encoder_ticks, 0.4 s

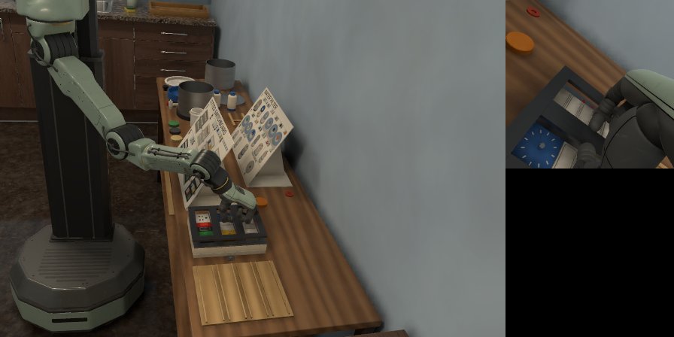R joints -46 51 55 27 -81 -47, 524 608 64, 0 -1 -100, -7 100 -1, 9, tips 24 36 129, 24 75 130, 8 54 76, -13 52 67. Torso joints 488. Base. Camera 1659 372 927, -85 20 -49, 16 98 12
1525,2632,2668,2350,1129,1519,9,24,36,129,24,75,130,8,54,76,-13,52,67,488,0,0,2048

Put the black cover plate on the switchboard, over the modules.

1531,2607,2699,2384,1143,1494,0,25,47,124,26,65,126,8,53,76,-13,51,68,488,0,0,2048
